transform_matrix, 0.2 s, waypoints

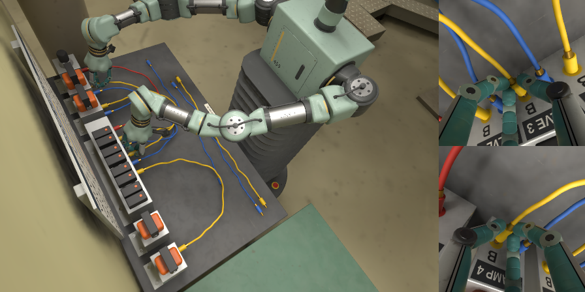R 633 -428 59, 21 3 -98, -11 99 0, 8, tips 0 -18 149, 8 6 148, -7 6 147. L 635 -91 58, 27 7 -96, 2 100 8, 9, tips 0 16 149, 9 -7 147, -7 -9 147. Base. Camera 732 379 962, -36 -33 -87, -83 53 15
right matrix: -0.970 -0.114 0.215 0.633 -0.111 0.993 0.027 -0.428 -0.217 0.002 -0.976 0.059; gripper: 0.008; thumb: 0.000 -0.018 0.149; index: 0.008 0.006 0.148; middle: -0.007 0.006 0.147
left matrix: -0.962 0.023 0.272 0.635 0.044 0.996 0.073 -0.091 -0.269 0.082 -0.960 0.058; gripper: 0.009; thumb: 0.000 0.016 0.149; index: 0.009 -0.007 0.147; middle: -0.007 -0.009 0.147
base: 0.000 0.000 0.000

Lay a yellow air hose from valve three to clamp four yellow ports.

right matrix: -0.971 -0.108 0.215 0.636 -0.105 0.994 0.027 -0.428 -0.216 0.003 -0.976 0.059; gripper: 0.000; thumb: 0.000 -0.006 0.144; index: 0.007 0.000 0.147; middle: -0.004 -0.001 0.144
left matrix: -0.959 0.022 0.284 0.638 0.045 0.996 0.073 -0.090 -0.281 0.083 -0.956 0.058; gripper: 0.000; thumb: 0.000 0.005 0.144; index: 0.006 0.001 0.144; middle: -0.007 -0.005 0.147
